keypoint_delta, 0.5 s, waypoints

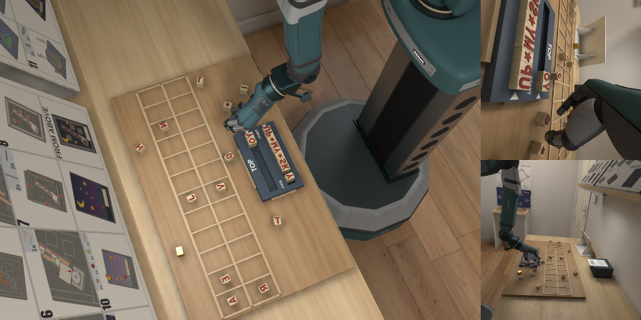R 6 1146 604, -55 78 31, -49 0 -87, 20, tips 15 22 124, 15 71 126, 6 44 74. Base. Camera 1206, 2 92 39, 100 -2 0

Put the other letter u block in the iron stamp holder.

R505521500488495493497496506t500505500i500494500m500500500 B500500500
